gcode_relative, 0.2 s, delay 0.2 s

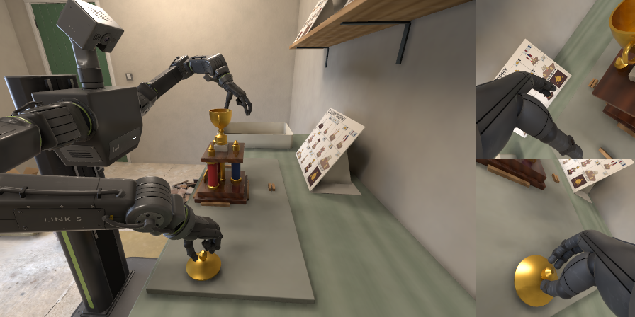R 464 -340 63, 0 0 -100, 71 71 0, 26, tips 13 20 105, 20 58 105, 6 58 105, -8 34 56, -18 33 50. L 504 170 286, 0 0 -100, -94 34 0, 81, tips 13 11 103, 20 -89 104, 5 -89 105, -8 -34 55, -18 -33 50. Base. Camera 567 -709 440, -6 93 -37, 100 6 0

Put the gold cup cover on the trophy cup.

T1 G91 G1 X0.6 Y0.7 Z0.0 A0.0 B0.0 C0.0 S12.3
T1 M100 (thumb) 0.1 1.6 0.0
T1 M100 (index) 0.0 -2.6 0.0
T1 M100 (middle) 0.0 -2.6 0.0
